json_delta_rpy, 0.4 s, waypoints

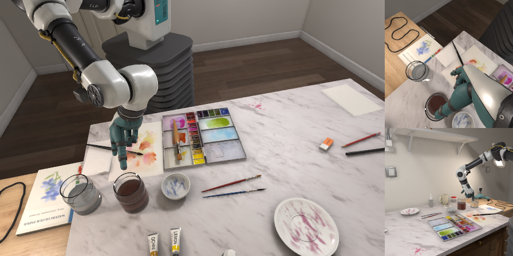R 379 -580 135, 22 -53 -82, -83 34 -44, 71, tips 15 -12 123, 15 106 124, 6 43 74, -10 40 66, -22 39 60. Camera 747 -755 577, -41 58 -70, 84 54 -5

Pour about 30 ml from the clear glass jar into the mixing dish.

{"arm": {"position": {"x": -33.9, "y": -18.9, "z": -0.6}, "rotation": {"roll": -6.5, "pitch": 12.7, "yaw": 10.3}, "thumb": {"thumb_x": 0.4, "thumb_y": 0.5, "thumb_z": 0.5}, "index": {"index_x": 0.0, "index_y": 0.2, "index_z": 0.1}, "middle": {"middle_x": 0.0, "middle_y": 0.0, "middle_z": 0.1}, "ring": {"ring_x": 0.0, "ring_y": 0.0, "ring_z": 0.1}, "little": {"little_x": 0.3, "little_y": 0.0, "little_z": -0.6}}}
